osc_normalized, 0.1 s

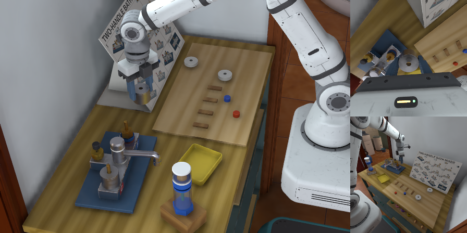R 607 79 175, 0 -1 -100, -56 -83 1, 50. Camera 106 1329 1230, 23 -72 -65, -96 -28 -3

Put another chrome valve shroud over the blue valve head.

[0.043, 0.131, -0.005, 0.000, 0.000, 0.000, 0.23]
